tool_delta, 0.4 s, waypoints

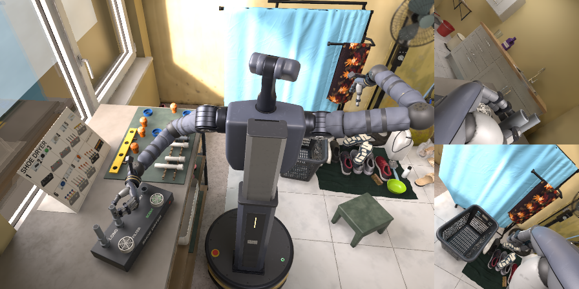R 671 851 1207, 0 100 0, 11 0 99, 96, tips 15 -12 123, 21 106 124, 4 106 125, -13 107 122, -28 104 102. L -403 953 628, -60 -2 -80, -80 0 60, 15, tips 21 -32 123, 23 -62 126, 7 -62 125, -10 -43 56, -22 -42 51. Base. Camera 1113, -1 70 72, 100 1 0

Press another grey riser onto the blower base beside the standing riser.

R501499500500500500500 L497501500500498498497t500501500i501499500m500499501r500500500l501501500 B500500500
